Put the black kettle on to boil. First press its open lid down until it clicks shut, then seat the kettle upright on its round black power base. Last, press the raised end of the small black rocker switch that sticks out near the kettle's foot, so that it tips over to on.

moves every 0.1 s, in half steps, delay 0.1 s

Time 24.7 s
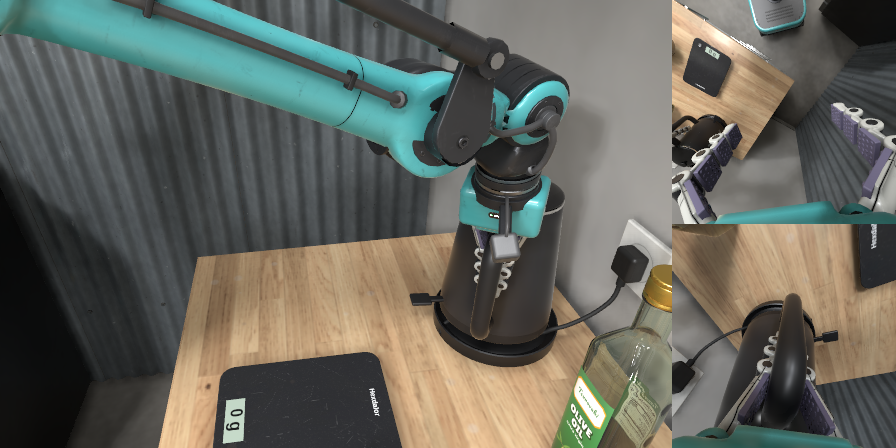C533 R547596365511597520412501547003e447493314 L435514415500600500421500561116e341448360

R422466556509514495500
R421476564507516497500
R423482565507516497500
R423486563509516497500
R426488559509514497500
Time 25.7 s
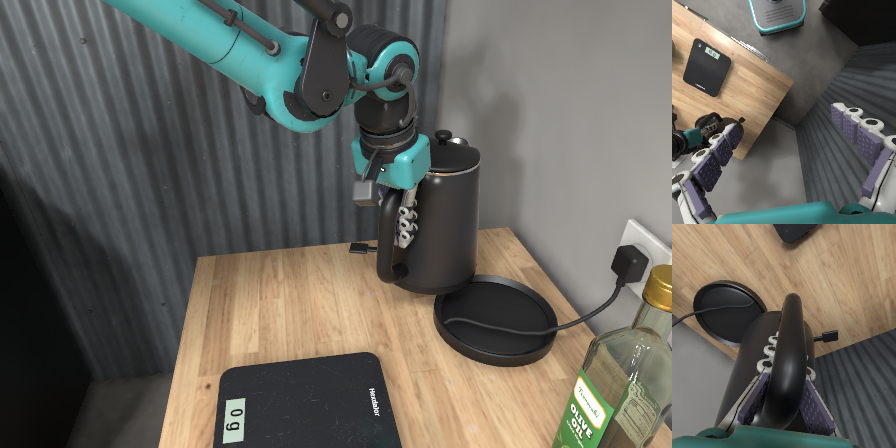C533 R521593388516597520422500563003e434480324 L435514415500600500421500561116e341448360

hold
R494486499507500495500
R494486499507502493500
hold
hold
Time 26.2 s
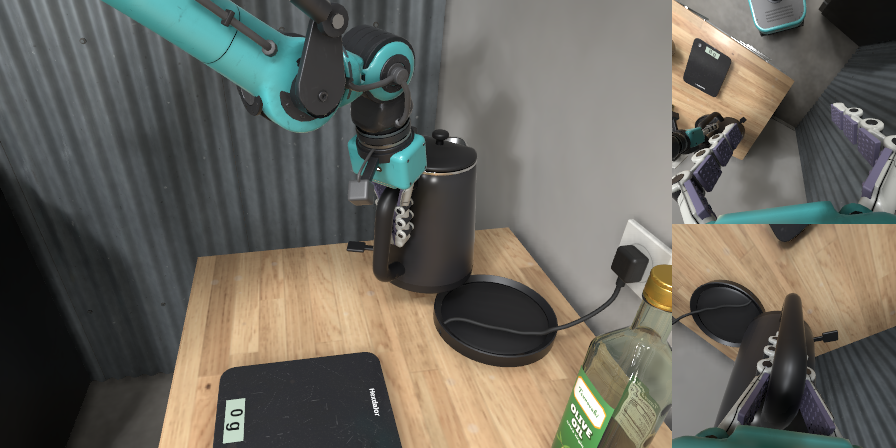C533 R521593388517596520423500564003e434479324 L435514415500600500421500561116e341448360

hold
R483494505
R468504511505502495500
R450512518
R440518523507504495500
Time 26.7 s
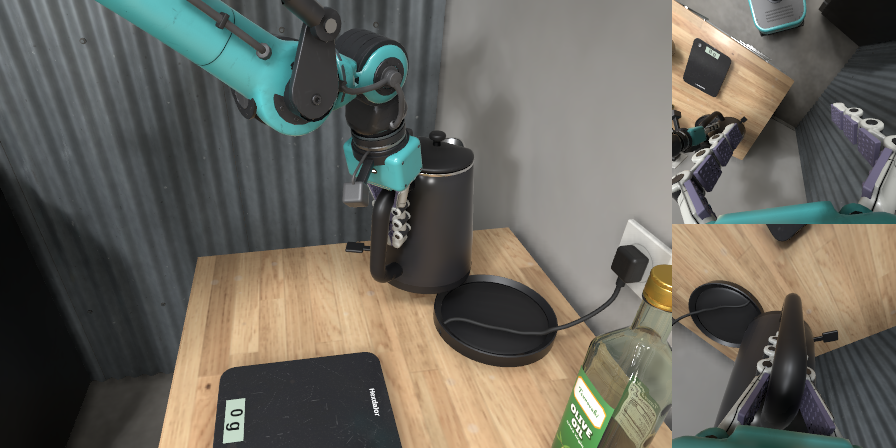C533 R518595389517596520424500564003e433479326 L435514415500600500421500561116e341448360

R433522524
R435524524507504497500
R446524520
R459524514505502497500
R474522508
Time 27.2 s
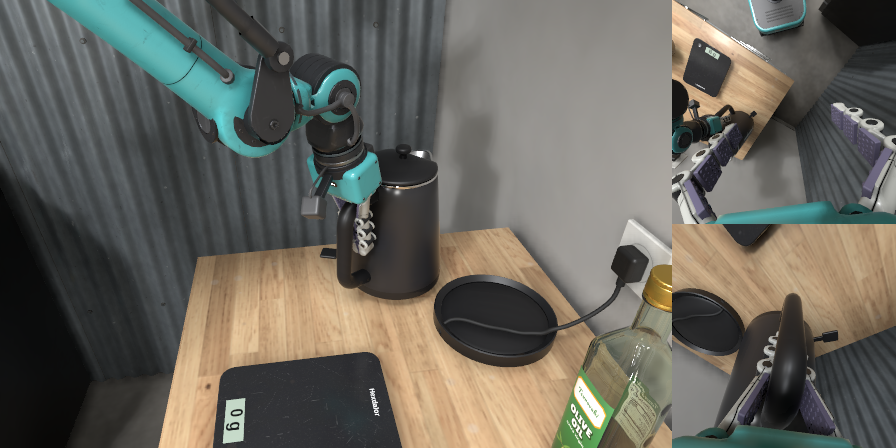C533 R506602394518596520425500566003e430480330 L435514415500600500421500561116e341448360

R486518502
hold
R496504499500502498540
R496500499500500500540
R496500499500500500540
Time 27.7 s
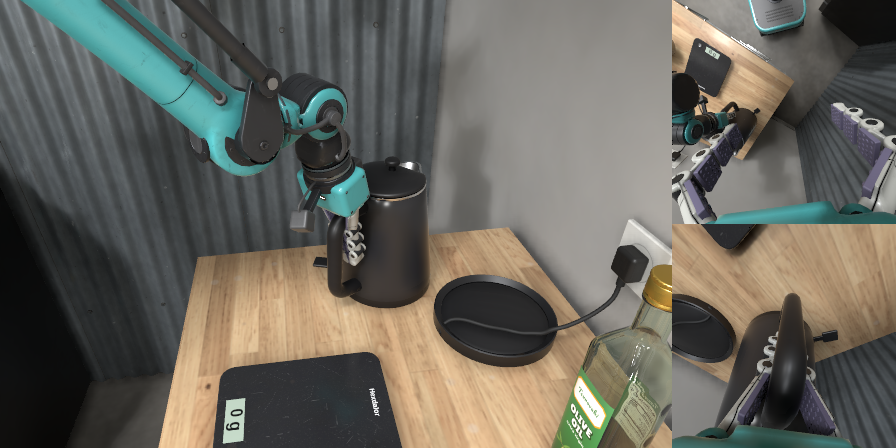C533 R504606394518596519426500567004e431482332 L435513415500600500421500561116e341448360

R498500500502500498539
hold
hold
R496496499
hold
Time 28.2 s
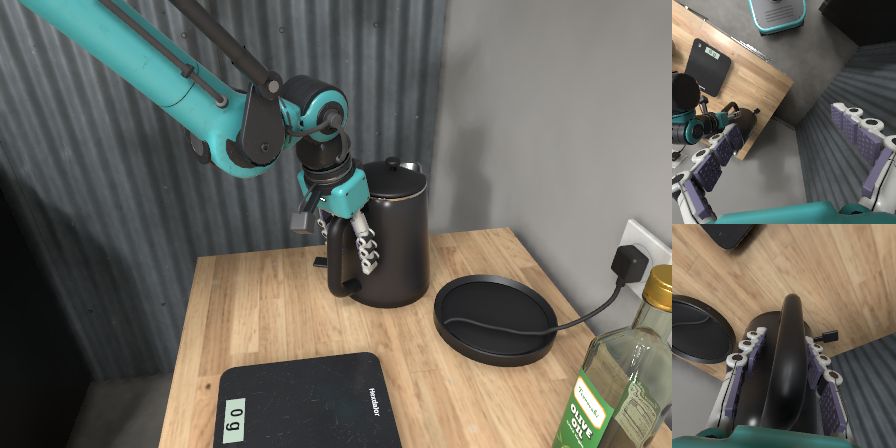C533 R504607394518596520426500567049e431482331 L435514415500600500421500561116e341448361

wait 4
R498496500
hold
hold
R491474492
R484448485
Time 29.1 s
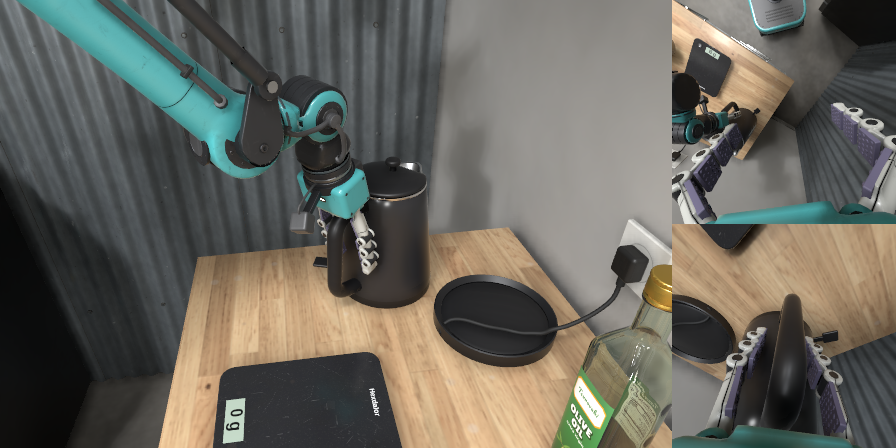C533 R504607394518596520426500567049e431482331 L435513415500600500421500561116e341448361

R476414474
R469392467
R466378462
R470376461500502500500
R497392457502512498500
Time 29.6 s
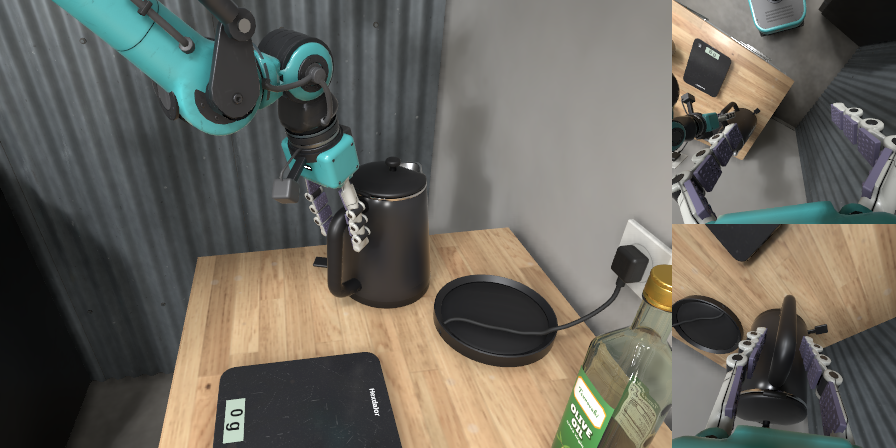C533 R500588389518596520426500567049e422464323 L435513415500600500421500561116e341448361

R528416454503524496496
R562450455503534496500
R586480459503542496493
R603498466503546496500
R612508471503546496500
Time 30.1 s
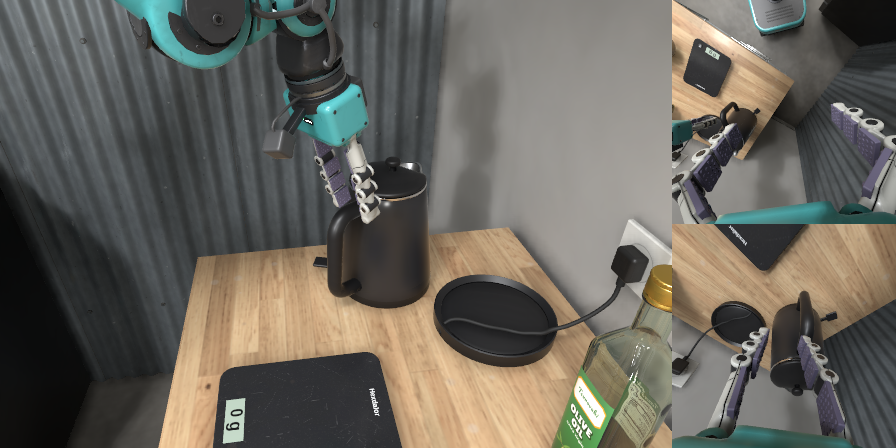C533 R509576380524596518441500581042e423461318 L435513415500600500421500561116e341448361

R619512477501546496500
R625514479501546496496
R628516482501546496500
R624518483501544496500
R607516487501538496500
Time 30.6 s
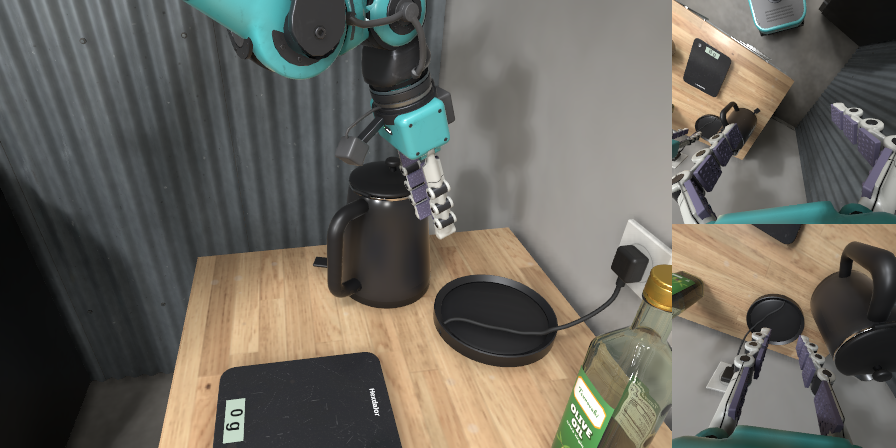C533 R535579376529595509470500595038e435477320 L435513415500600500421500561116e341448361

R585510489501530496500
R552504494501520496500
hold
hold
hold
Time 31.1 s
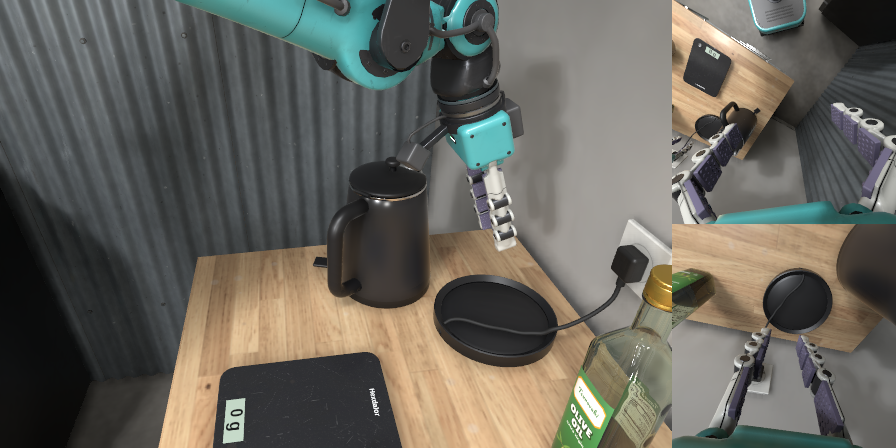C533 R550582374532595504487500599038e441488322 L435513415500600500421500561116e341448360

R498496500
hold
R498500500 L496500499
R498510500e504524503 L496510499e507520505
R496524499e504540503 L496526499e507536505
